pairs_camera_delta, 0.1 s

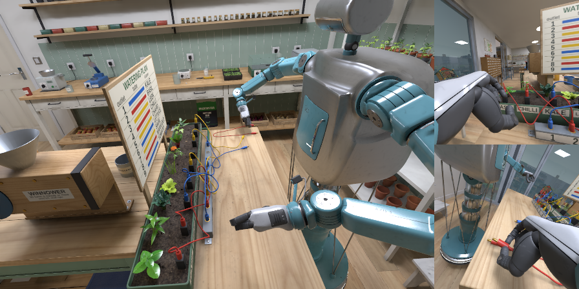R 208 -110 1287, 38 85 36, -19 46 -87, 1, tips 18 35 106, 18 58 108, 7 44 65. L 58 207 565, -60 36 71, 77 2 64, 12, tips 17 -28 106, 17 -66 108, 6 -44 74. Base. Camera 652, -7 -84 -54

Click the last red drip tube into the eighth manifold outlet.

R: position x=-33 y=-8 z=-48 rotation rx=+7.7 ry=+2.5 rz=+0.7 grip=-1 thumb thumb_x=+0 thumb_y=+12 thumb_z=-6 index index_x=+2 index_y=-12 index_z=-6 middle middle_x=+0 middle_y=+0 middle_z=-1 | L: position x=+0 y=+0 z=+0 grip=+1 thumb thumb_x=+0 thumb_y=+1 thumb_z=+0 index index_x=+0 index_y=+0 index_z=+0 middle middle_x=+0 middle_y=+0 middle_z=-1 | base forward=+0 left=+0 turn_left=+0.0
